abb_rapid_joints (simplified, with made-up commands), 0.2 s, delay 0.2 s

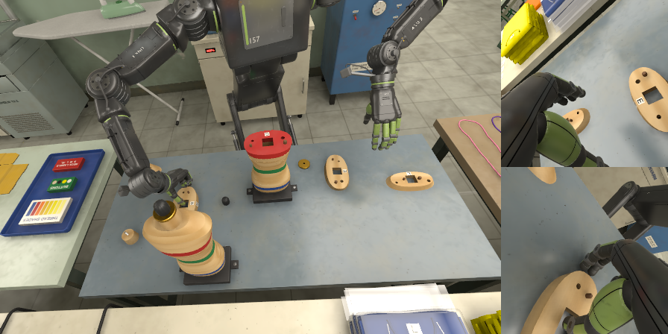R joints 58 65 -87 76 107 -88 -164, 343 -409 19, 12 21 -97, -97 25 -6, 66, tips 15 7 125, 23 88 125, 7 87 126, -10 41 59, -22 40 54. L joints 100 64 -125 129 38 -49 72, 420 219 145, 0 1 -100, -97 26 0, 96, tips 15 10 124, 21 -101 126, 3 -104 125, -13 -105 122, -28 -103 103. Torso joints 444. Base. Camera 881 -232 738, -62 8 -78, 27 96 -11
T_ROB_R: MoveAbsJ [57.6,65.0,-86.5,76.3,106.8,-88.2,-164.2], v10, fine, tool0;
T_ROB_R: g_MoveTo 65.8;
T_ROB_R: Set_thumb [15.0,6.6,124.5];
T_ROB_R: Set_index [23.4,87.7,125.2];
T_ROB_R: Set_middle [6.7,87.3,125.5];
T_ROB_R: Set_ring [-9.7,40.8,59.2];
T_ROB_R: Set_little [-22.0,40.5,54.1];
T_ROB_L: MoveAbsJ [100.2,63.8,-124.9,128.6,38.1,-49.4,72.1], v10, fine, tool0;
T_ROB_L: g_MoveTo 96.0;
T_ROB_L: Set_thumb [14.6,10.1,123.5];
T_ROB_L: Set_index [20.8,-100.8,125.8];
T_ROB_L: Set_middle [3.5,-104.3,124.9];
T_ROB_L: Set_ring [-12.9,-104.7,121.6];
T_ROB_L: Set_little [-27.7,-103.0,103.0];
Set_torso [443.8];
Set_base [0.0,0.0,0.0];

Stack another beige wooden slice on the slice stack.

T_ROB_R: MoveAbsJ [59.7,67.6,-84.5,79.2,109.1,-91.6,-159.1], v150, fine, tool0;
T_ROB_R: g_MoveTo 63.7;
T_ROB_R: Set_thumb [15.0,6.7,124.5];
T_ROB_R: Set_index [23.8,86.0,125.3];
T_ROB_R: Set_middle [6.7,85.9,125.5];
T_ROB_R: Set_ring [-9.7,41.1,62.5];
T_ROB_R: Set_little [-20.8,39.1,59.1];
T_ROB_L: g_MoveTo 95.9;
T_ROB_L: Set_thumb [14.6,9.8,123.5];
T_ROB_L: Set_index [21.1,-102.8,124.9];
T_ROB_L: Set_middle [3.5,-104.7,124.8];
T_ROB_L: Set_ring [-12.8,-104.9,121.6];
T_ROB_L: Set_little [-27.7,-103.1,103.0];
Set_base [0.0,0.1,0.0];
